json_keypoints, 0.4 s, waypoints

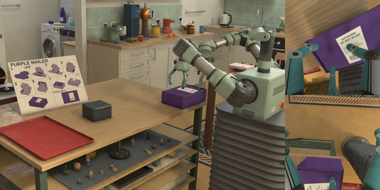R 478 -221 993, 2 -30 -95, -89 42 -15, 142, tips 0 -108 127, 93 53 131, -95 54 129. L 535 14 1010, 9 7 -99, 8 -99 -6, 84, tips 0 50 147, 44 -25 147, -44 -25 147. Base. Camera -669 1713 1587, 63 -71 -30, -74 -67 3
{"right": {"points": [475.0, -184.7, 1107.4, 550.0, -255.0, 1005.5, 405.2, -186.4, 980.6], "thumb": [0.0, -108.0, 127.5], "index": [92.7, 53.3, 130.8], "middle": [-94.9, 54.4, 129.2]}, "left": {"points": [524.4, 5.3, 1129.6, 538.7, -38.2, 1007.0, 530.6, 65.8, 1013.7], "thumb": [0.0, 49.8, 146.5], "index": [43.5, -25.0, 146.7], "middle": [-43.9, -25.3, 146.7]}, "base": [0.0, 0.0, 0.000]}

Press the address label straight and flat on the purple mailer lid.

{"right": {"points": [475.2, -185.3, 1106.7, 550.1, -256.0, 1005.0, 405.4, -187.4, 979.9], "thumb": [0.0, -109.0, 126.5], "index": [95.2, 54.7, 128.2], "middle": [-95.4, 55.2, 128.5]}, "left": {"points": [551.7, -29.6, 1122.2, 554.3, -51.8, 993.3, 546.4, 49.2, 1017.8], "index": [43.8, -25.2, 146.7], "middle": [-43.7, -25.0, 146.7]}}
